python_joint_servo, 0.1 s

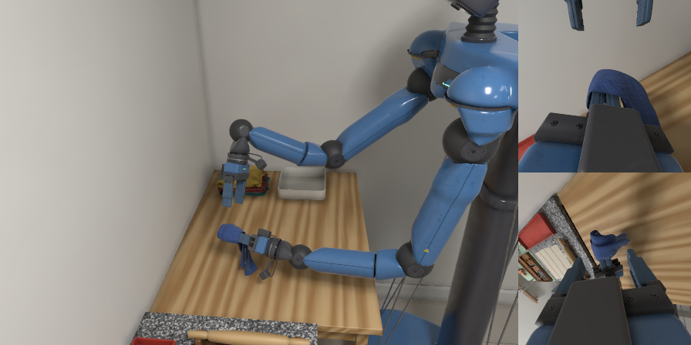R joints -16 48 70 22 -104 38, 675 33 240, 11 41 -91, -23 -88 -42, 78. L joints -10 5 81 152 -12 169, 671 91 151, 96 -26 11, -14 -77 -63, 7. Torso joints 658. Base. Camera 422 1095 937, 13 -87 -48, -99 -13 -5
right.servo_j([-0.271, 0.837, 1.223, 0.382, -1.808, 0.668])
right.gripper.move(0.078)
left.servo_j([-0.172, 0.088, 1.416, 2.645, -0.205, 2.955])
left.gripper.move(0.007)
torso.move(0.658)
base.move(0.000, 0.000, 0.000)

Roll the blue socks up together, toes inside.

left.gripper.move(0.006)
